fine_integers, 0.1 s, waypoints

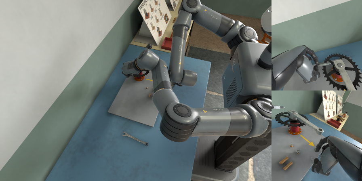R 405 -80 870, 31 13 -94, 17 -98 -8, 11, tips 17 27 108, 26 65 109, 6 44 75, -13 40 66. L 597 -66 966, -5 -34 -94, -99 -8 8, 0, tips 16 -36 107, 25 -54 110, 6 -45 63, -14 -42 56. Camera 403 590 1682, 16 -59 -79, -97 -23 -3
40549,-7969,86987,-29895,-2354,-4948,1073,1676,2731,10777,2561,6526,10943,560,4381,7452,-1312,4031,6636,59704,-6573,96552,20994,-19053,2883,0,1641,-3626,10749,2453,-5388,10952,560,-4524,6310,-1353,-4245,5609

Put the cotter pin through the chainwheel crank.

40494,-8021,87081,-29901,-2347,-4952,1062,1681,2718,10778,2543,6532,10939,560,4394,7315,-1332,4022,6575,59710,-6850,95212,20943,-19122,2966,13,1941,-4626,10349,2357,-4318,10216,560,-4528,6307,-1330,-4153,5663
